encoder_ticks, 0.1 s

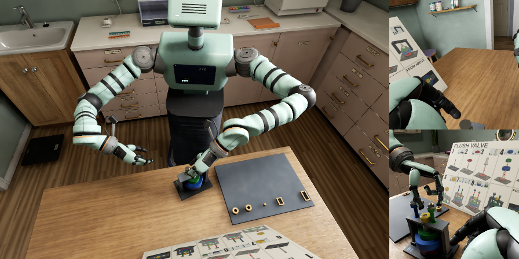R joints 64 56 -25 89 136 -85 39, 556 -141 161, -45 59 -67, 80 60 0, 21, tips 13 16 105, 13 63 105, 5 36 62. L joints 99 57 -75 97 101 -44 66, 592 9 151, -18 -53 -83, -94 35 -2, 16, tips 13 -19 105, 13 -59 106, 6 -37 61. Torso joints 150. Base. Camera 939 42 772, -64 -3 -77, -6 100 1
2773,2688,1759,3059,3595,1080,2492,21,13,16,105,13,63,105,5,36,62,3176,2697,1193,3152,3200,1545,2803,16,13,-19,105,13,-59,106,6,-37,61,150,0,0,2048

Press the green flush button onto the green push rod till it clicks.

2773,2688,1759,3059,3595,1080,2492,21,13,16,105,13,63,105,5,37,62,3189,2713,1209,3143,3250,1518,2779,22,12,-13,105,13,-65,106,6,-37,61,150,0,0,2048
